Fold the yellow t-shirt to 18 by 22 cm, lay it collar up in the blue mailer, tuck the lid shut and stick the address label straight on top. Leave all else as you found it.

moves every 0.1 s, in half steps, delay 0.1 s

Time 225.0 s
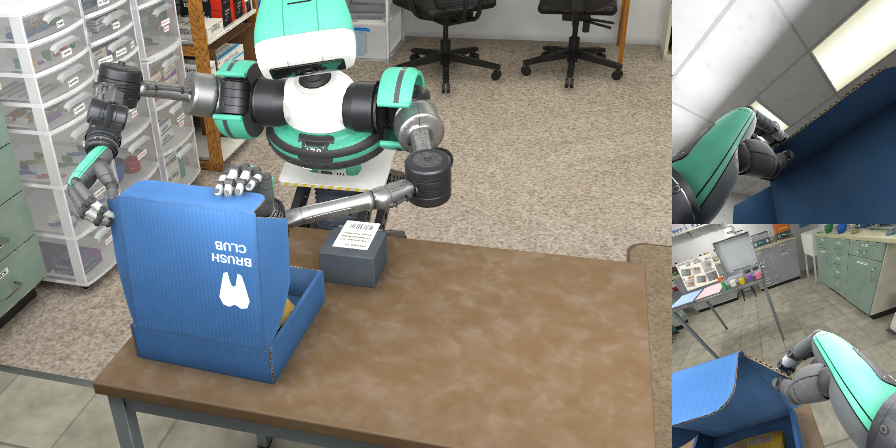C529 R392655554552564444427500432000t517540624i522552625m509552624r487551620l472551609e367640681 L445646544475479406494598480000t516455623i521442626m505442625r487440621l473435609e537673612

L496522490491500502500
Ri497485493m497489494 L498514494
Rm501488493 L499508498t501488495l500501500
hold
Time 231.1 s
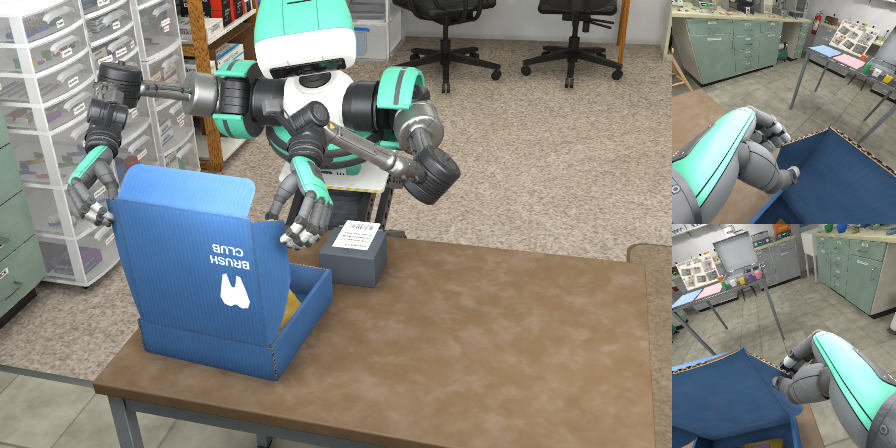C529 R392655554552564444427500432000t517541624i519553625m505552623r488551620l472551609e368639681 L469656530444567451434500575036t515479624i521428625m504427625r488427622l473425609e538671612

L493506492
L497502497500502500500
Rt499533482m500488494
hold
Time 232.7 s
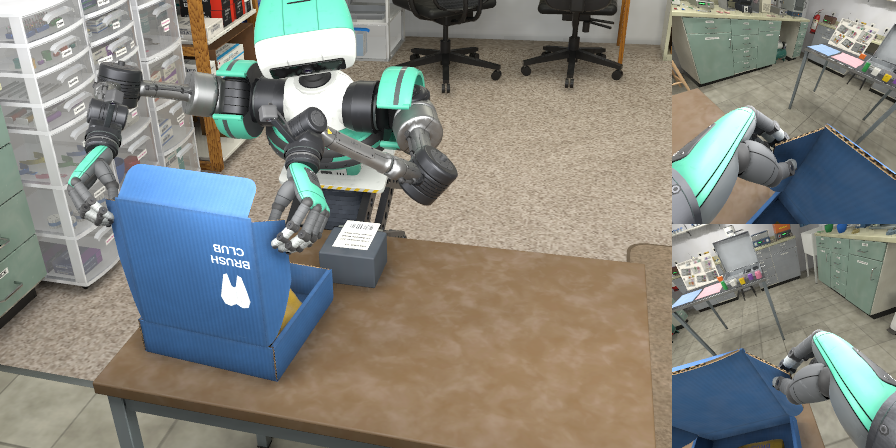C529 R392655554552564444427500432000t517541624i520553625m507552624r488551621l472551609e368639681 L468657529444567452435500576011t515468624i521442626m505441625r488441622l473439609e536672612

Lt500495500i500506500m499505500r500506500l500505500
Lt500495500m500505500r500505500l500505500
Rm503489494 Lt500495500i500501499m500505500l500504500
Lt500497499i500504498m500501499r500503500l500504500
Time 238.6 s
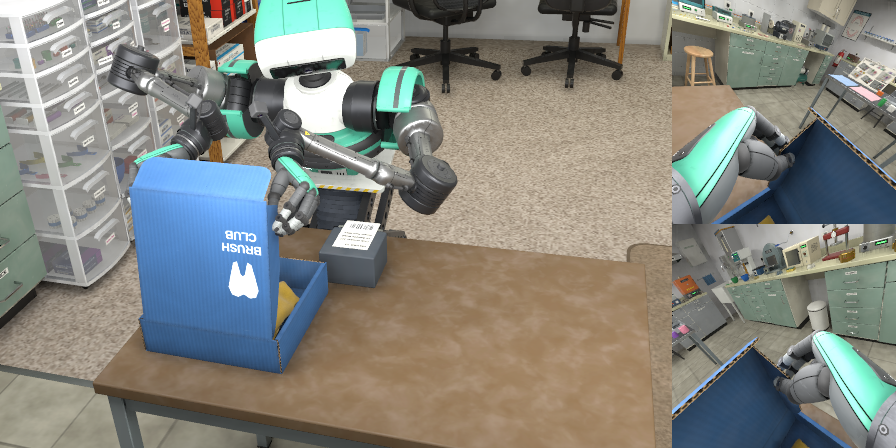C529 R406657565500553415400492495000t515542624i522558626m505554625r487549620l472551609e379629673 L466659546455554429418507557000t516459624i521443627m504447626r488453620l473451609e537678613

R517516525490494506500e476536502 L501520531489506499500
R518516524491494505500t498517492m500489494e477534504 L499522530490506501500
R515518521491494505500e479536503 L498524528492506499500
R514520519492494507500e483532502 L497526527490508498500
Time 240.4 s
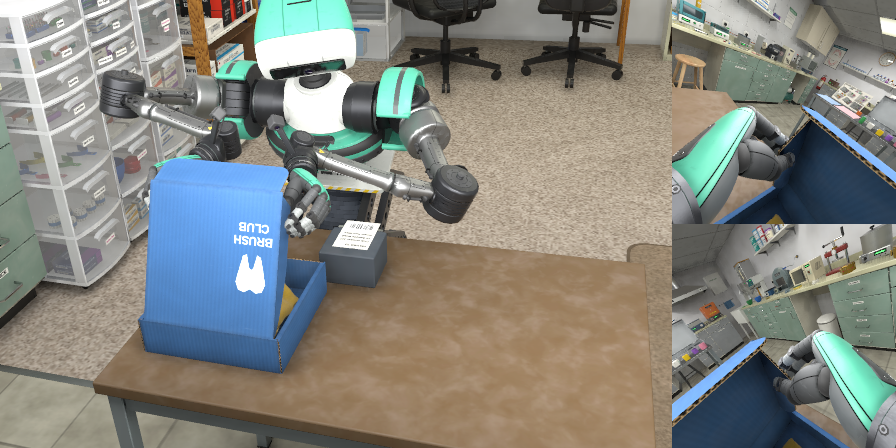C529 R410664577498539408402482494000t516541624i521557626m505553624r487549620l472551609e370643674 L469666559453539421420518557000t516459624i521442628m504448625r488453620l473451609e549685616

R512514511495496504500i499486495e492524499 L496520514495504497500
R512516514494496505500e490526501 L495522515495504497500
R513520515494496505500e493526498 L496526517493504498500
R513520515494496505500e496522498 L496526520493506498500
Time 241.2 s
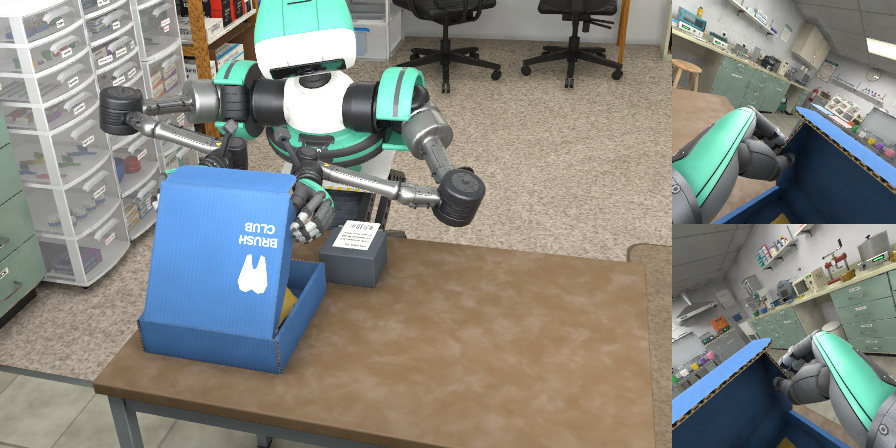C529 R411671584496530405403474496000t516541624i522558626m505552624r487549620l472551609e368654674 L471673565453529417420525555000t516459624i521442628m504448625r488453620l473451609e554689619

R513530518495496510500e499546498 L497534521492504497500
R512526514495496510500e500542500 L497532518490504495500
R512526511495496510500e500536500 L497532515490504495500t494484493i499524490m500502499
R512528511495496510500t500518493e499528498 L497534515493504495500
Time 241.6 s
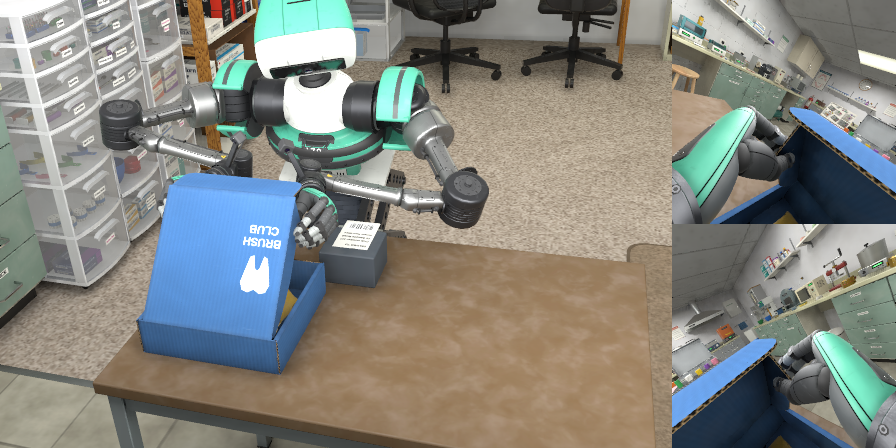C529 R413676588495524403405469497000t516541624i522558626m505552624r487549620l472551609e367662674 L472677569453524415421531552000t516459624i521442628m504448625r488453620l473451609e556691621

R511526509497498508500e503528497 L496532514493504495500
R509524508497498508500e500526500 L495530512493502495500e503524513
R509520508498496507500e501522502 L496526511493502495500e502528514
R508518506498496507500e500520503 L495524510496502495500e500526513
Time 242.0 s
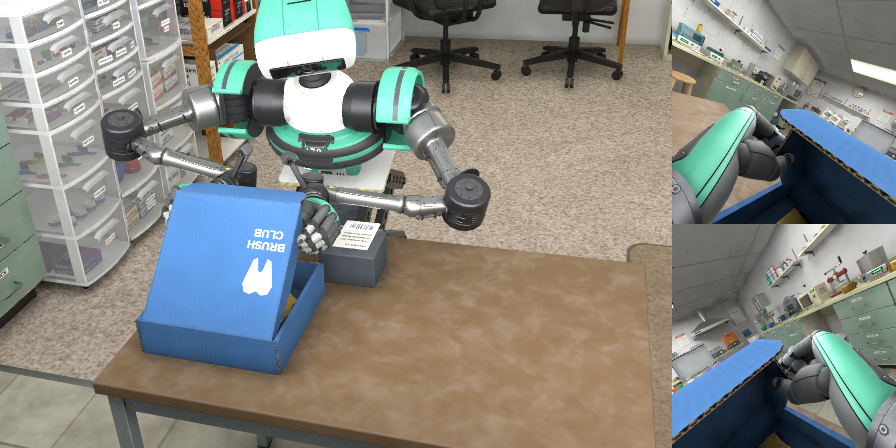C529 R414681591494519402407463499000t516541624i522558626m505551624r487549620l472551609e367668674 L473682572454519414421536550000t515459624i518442627m504448625r488453620l473451609e558695623

R507510502e501514502 L494516505
hold
Ri498485494m500494497
L494506500
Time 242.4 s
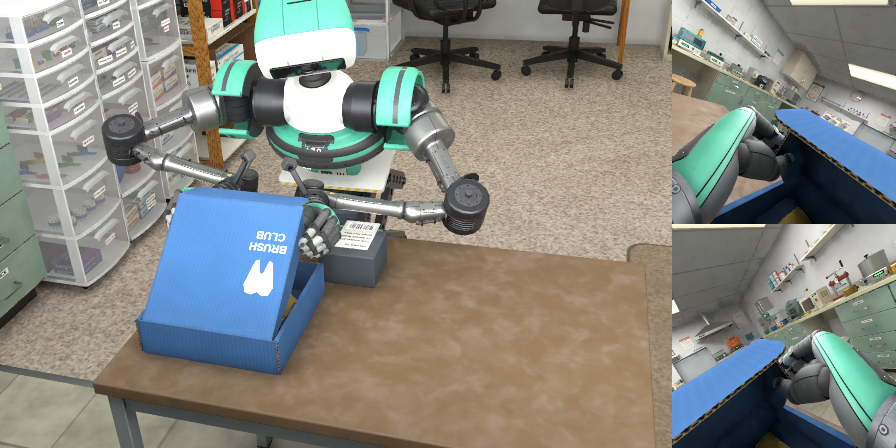C529 R414683592494518402408461499000t516541624i521558626m505551624r487549620l472551609e367671675 L473685573454517413422538549000t515459624i517442627m504448625r488453620l473451609e558698625

Ri499483493
Ri499482493
hold
Ri499484494
Ri500482493
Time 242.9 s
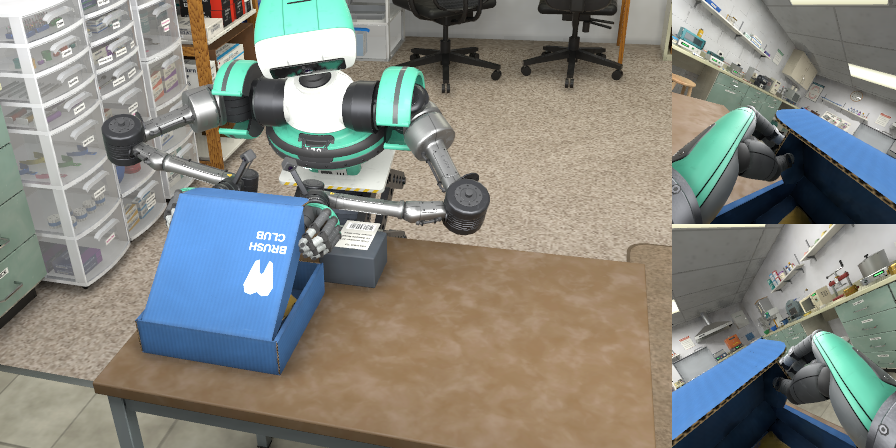C529 R414683592494518402408461499000t516541624i520557626m504551624r487549620l472551609e367671675 L473685573454518413422538549000t515459624i517442627m504448625r488453620l473451609e558698625

Lt494485493i502525490m500501499
Ri500484494 Lt496489496i502520493m500501500
R503500497i500482493 Lt499497499i501505499m500501500
R500500497i500484494e495510507 L494506500t500501500i499500500m500499500r500499500l500499500e501514507
R499500498e495516510 L497504500i499500500m500498500r500498500l500498500e501518510
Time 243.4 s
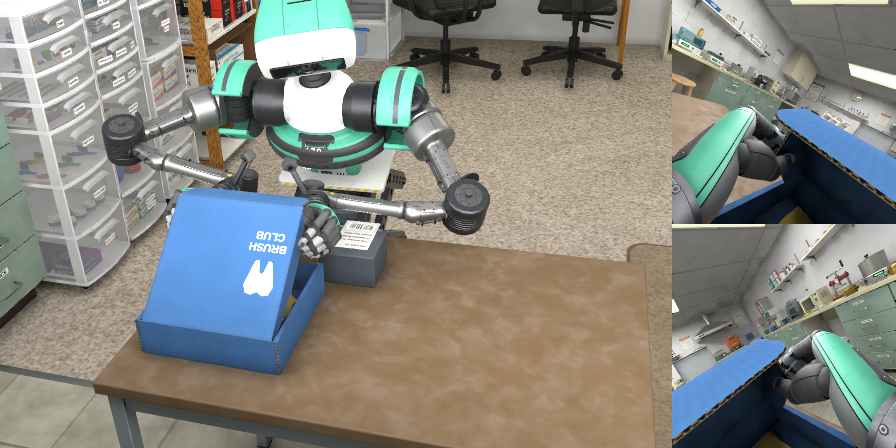C529 R414683592494518402408461499000t517541624i522558626m504550624r487549620l472551609e367671675 L473685573454518413422538549000t515459624i519440628m504448626r488453620l473451609e558698625

R496500501i497484493m500495497e495516512 L499502498t499502500i499501499r500497500l500497500e502516509
R496500501e495512512 L502500499t499503500i499499499m500497500r500497500l500497500
R496500501e496510511 L502500499t499507500i499495498m500493500r500491501l500494500
R496500501501500502500e497506505 Lt500512500i501489496m500488499r500484501l499487500
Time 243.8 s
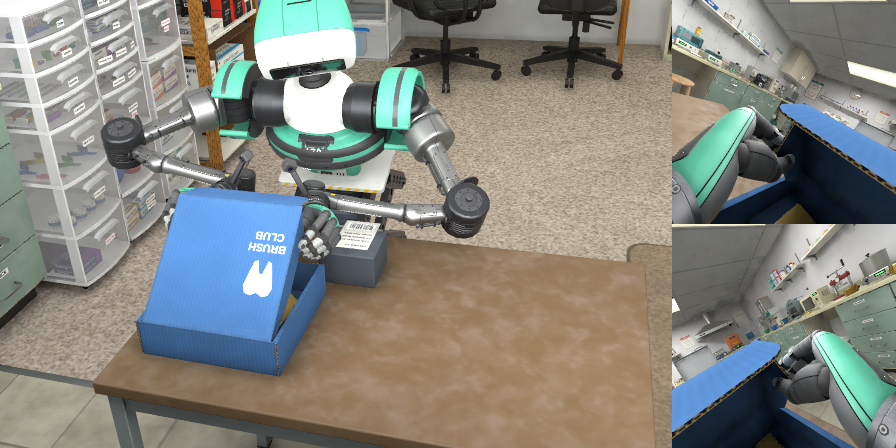C529 R413683592495518402408461498000t516540624i521556626m504550623r487549620l472551609e366674677 L473686573453519414422538550004t515462624i517439628m504446626r488451620l473448609e558701626

Rt499518492i500484493e497504503 Lt500513501i503486496m500487500l499483500
Lt500508500i503488495r500490500l500487500
R500500500 Lt500504500i503498500r500493500l500491500
Ri499485494m501497499 Li502504502l500496500
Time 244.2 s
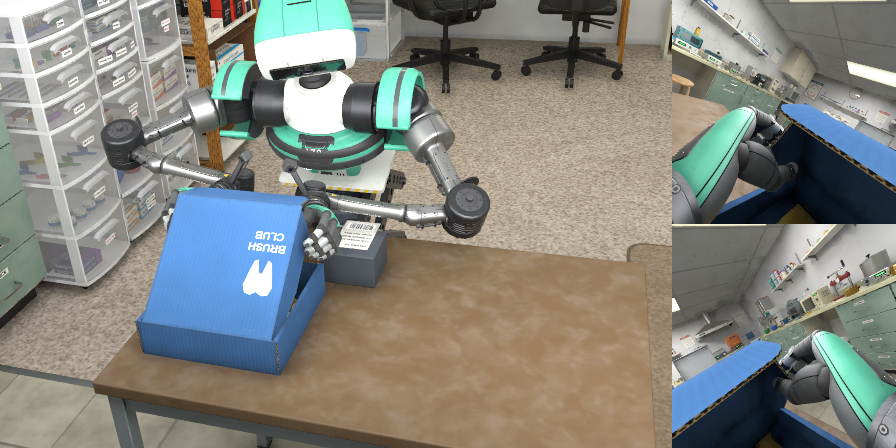C529 R413683592495519402408461498000t516540624i521556626m504549623r487549620l472551609e365675678 L473686572453519414423538550030t515474624i519426624m504432625r488435621l472432609e558701626

Li501506502
Li500504501
R502500499
hold
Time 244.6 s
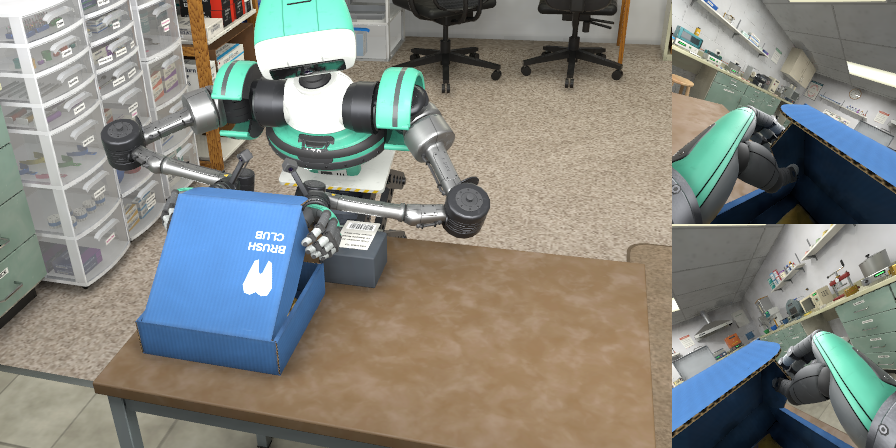C529 R413683592494519402408461498000t517540624i522556626m505550623r487549620l472551609e365675678 L473686573453519414423538550030t515476624i521430625m504431625r488430621l472428609e558701626

hold
L501500502
L505502509509500498500
L509506516517500496500
L510508521522500494500
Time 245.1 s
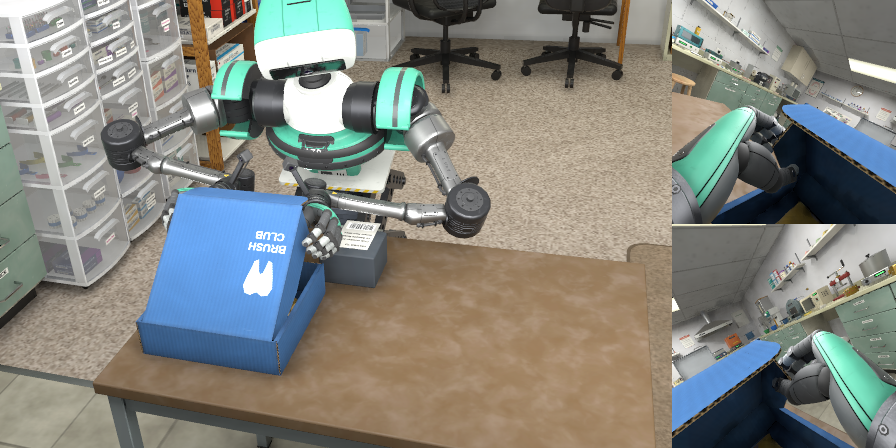C529 R413683592494519402408461498000t517540624i522556626m505550623r487549620l472551609e365675678 L473686574453523414423537552030t515476624i521431625m504431625r488430621l472428609e558701626

L510508521523500493500
L511506519520500493500
L510504518516500494500
L512502514512502495500
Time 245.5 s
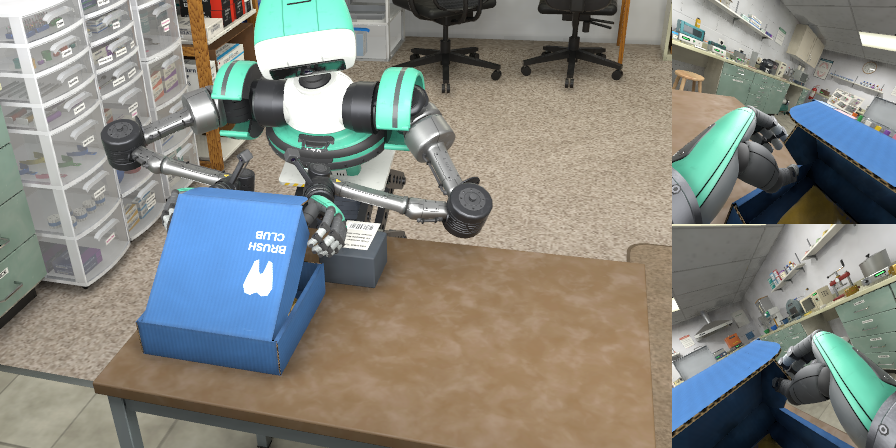C529 R413683592494519402408461498000t517540624i522556626m505550623r487549620l472551609e365675678 L476689578455537419424532557030t515476624i521431625m504431625r488430621l472428609e559701627

L513500509506504495500
Rt497519493m500498499 L520498504502508493500e538480507
L528498499499514490500
L536494496497522487500
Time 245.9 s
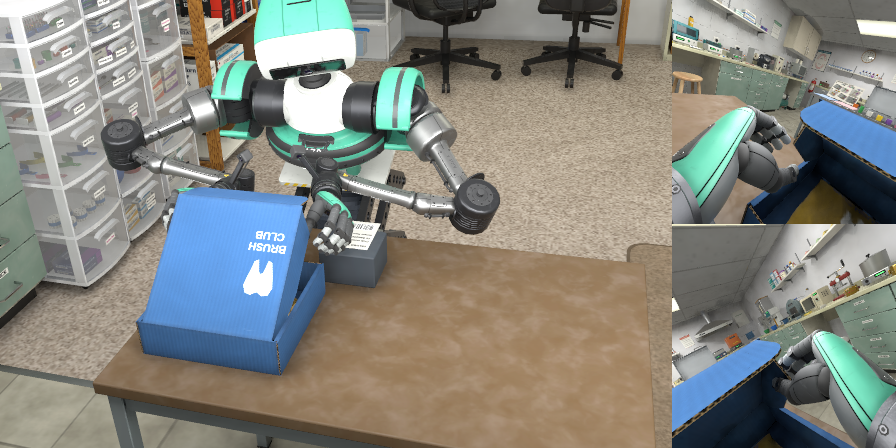C529 R413683592495519402408461498000t517540624i522556626m505550623r487549620l472551609e365675677 L479689580453542423429533562030t515476624i521431625m504431625r488430621l472428609e563699628

L539496493494526484500
L539494490493526482500
L538494489494526484500
L532492488497526484500
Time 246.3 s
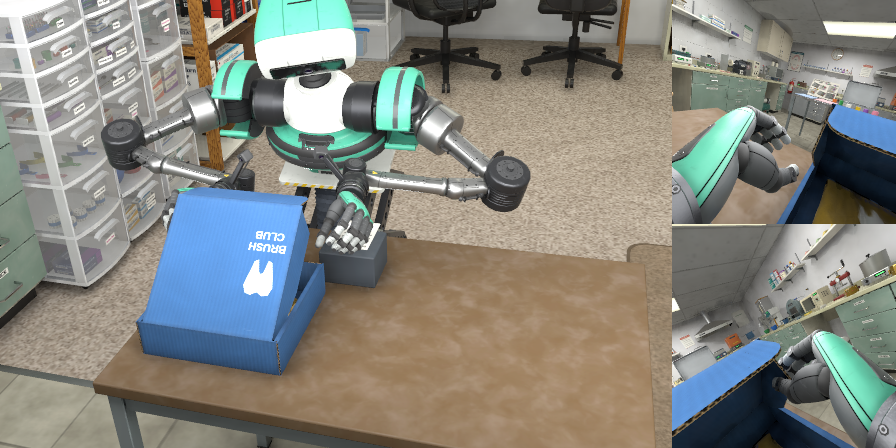C529 R413683592495519402408461498000t517540625i522556626m505550623r487549620l472551609e365675678 L486688578445546430445544571030t515476624i521431625m504431625r488430621l472428609e581690635

L529490488497524484500
L528486486495524485500
L528484484495524485500
L528482484494524484500
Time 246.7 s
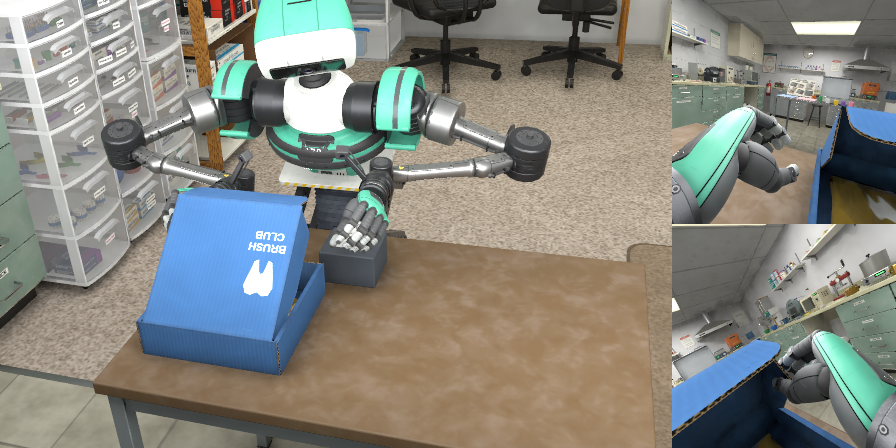C529 R413683592495519402408461498000t517540625i522556626m505550623r487549620l472551609e365675678 L492686576439550439464551578030t515476624i521431625m504431625r488430621l472428609e593678646

L525482483494524484500
L522480486497526484500
L519480486497526484500
L514478488496526483500
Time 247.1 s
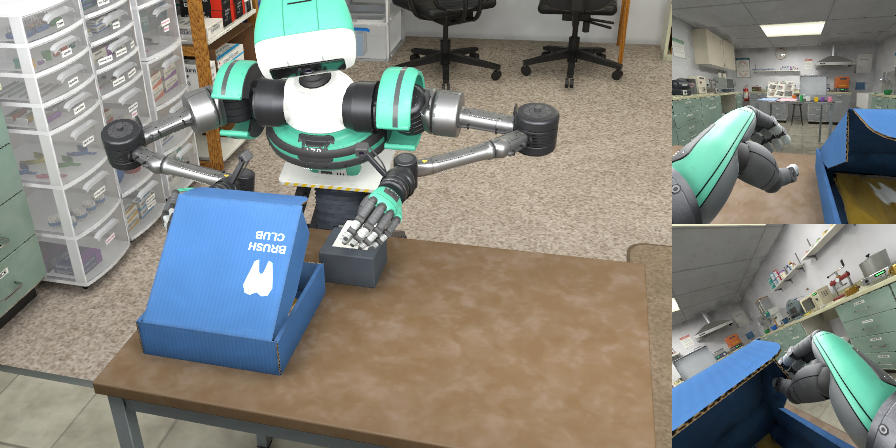C529 R413683592494519402408461498000t517540625i522556626m505550623r487549620l472551609e365675678 L497683573435557449486556581030t515476624i521431625m504431625r488430621l472428609e600667655

L508478491496526483500
L502476490496526483500
L499472490494526484500
Rt497519492i498484493m499499500 L495470488494526484500
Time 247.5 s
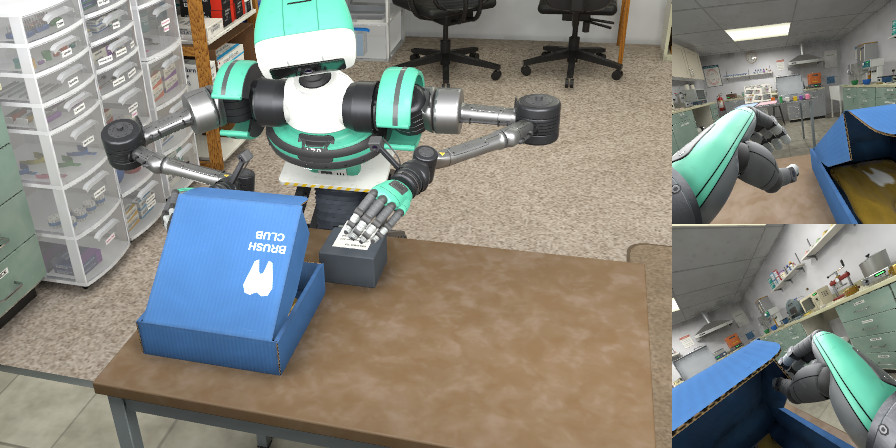C529 R413683592494519402408461498000t517540625i522556626m505550623r487549620l472551609e365675678 L498678571434564460509559580030t515476624i521431625m504431625r488430621l472428609e602663659

L494468484494524484500
L491464481496524483500
L490464479496526483500
L487466479496528483500
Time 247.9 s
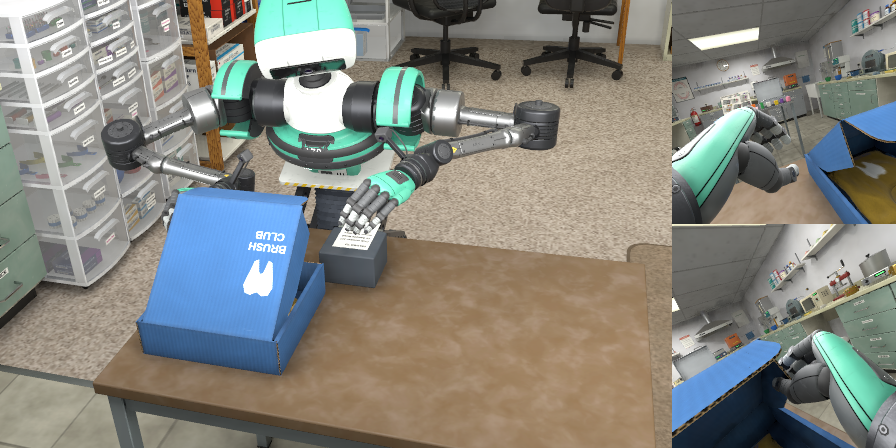C529 R413683592494519402408461498000t517540624i522556626m504550624r487549620l472551609e365675677 L497672568436570469529559575030t515476624i521431625m504431625r488430621l472428609e600665655

L486468478496528483500
L485472479496528483500
L485476479494528484500
L483484477493526482500e461510449
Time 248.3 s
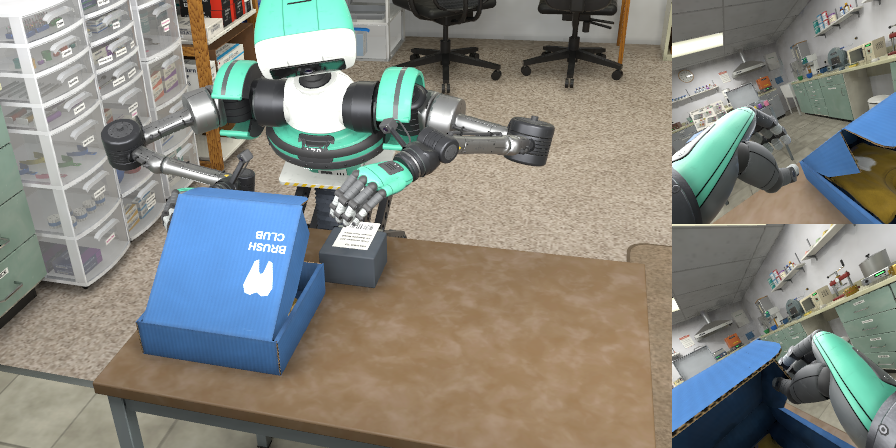C529 R413683592494519402408461498000t517540624i522556626m504550624r487549620l472551609e365675677 L494666563440577480551556565030t515476624i521431625m504431625r488430621l472428609e594670645

L483490477493526482500
L476494478496526483500
L470498481496526483500
L462498483494528481500
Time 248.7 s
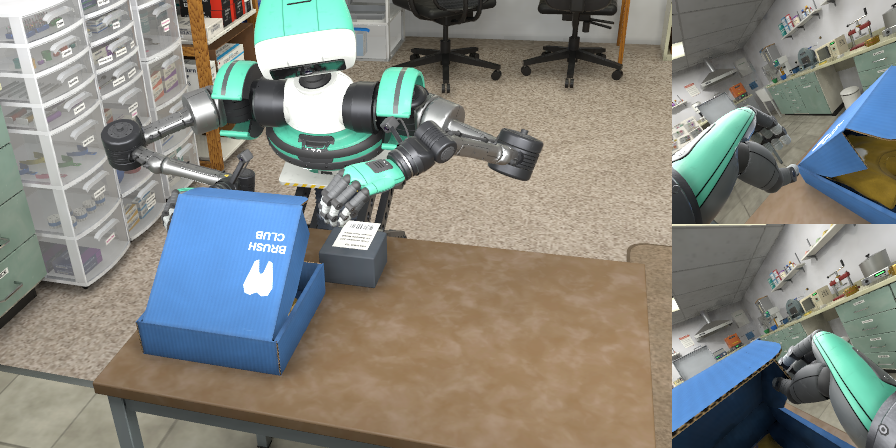C529 R413683592494519402408461498000t517540624i522556626m504550624r487549620l472551609e365675677 L490664559447584488569551552030t515476624i521431625m504431625r488430621l472428609e585672634

L454498484494528481500
L449498486494526484500
L444498487494524484500
L441498490494522484500
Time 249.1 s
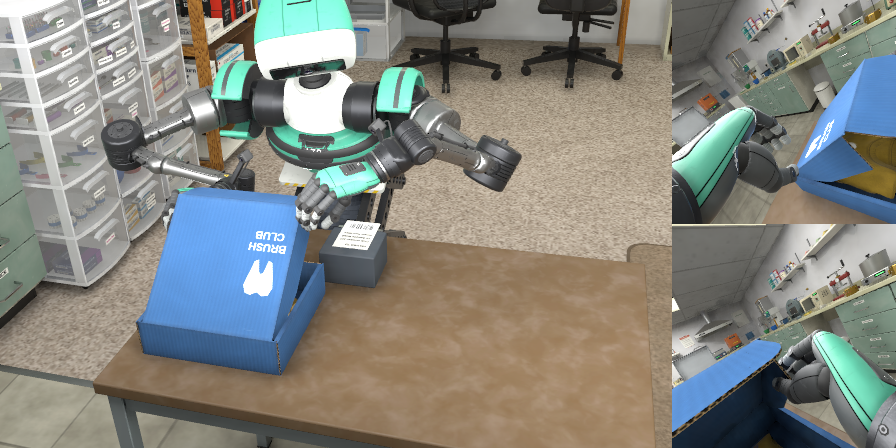C529 R413683592494519402408461498000t517540624i522556626m504550624r487549620l472551609e365675677 L481664556456590495583543534030t515476624i521431625m504431625r488430621l472428609e571671622

L440496491495522485500
Rt496518492i498483492 L441496493495520485500
L441498496497518487500
L435500498495516488500
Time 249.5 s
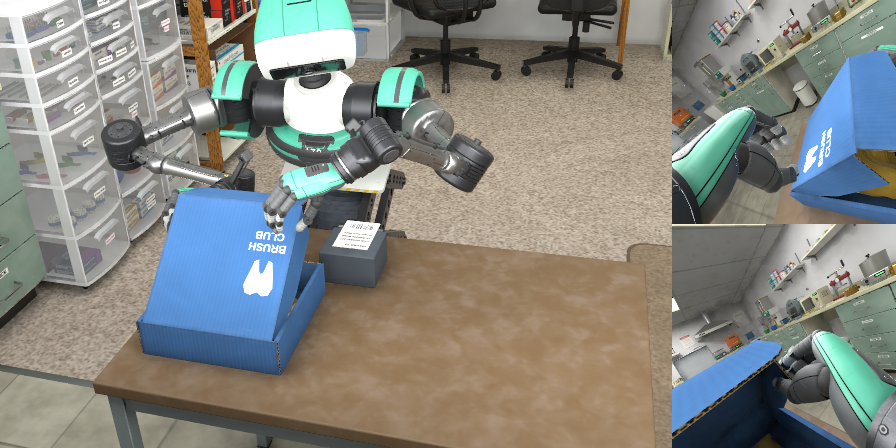C529 R413683592494519402408461498000t516540624i521556625m504550624r487549620l472551609e365675677 L469664554466594498592534519030t515476624i521431625m504431625r488430621l472428609e555667615

L426504500496514490500
L418506502496514490500e420472493
L413510506495514491500e417468495
L414512508495514491500
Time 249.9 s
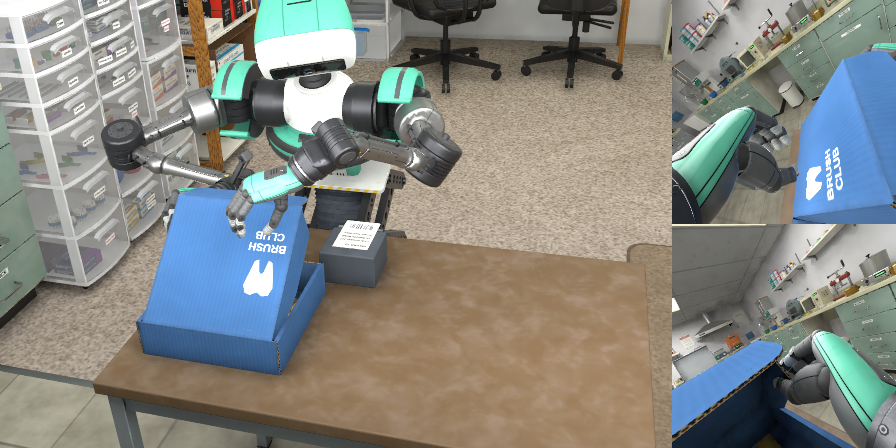C529 R413683592494519402408461498000t515540624i520556625m504550624r487549620l472551609e365675677 L453665554473596500596527508030t515476624i521431625m504431625r488430621l472428609e538661612

L420514508496512493500
L430516508498508494500
L443518507498506494500
L463520506497504497500
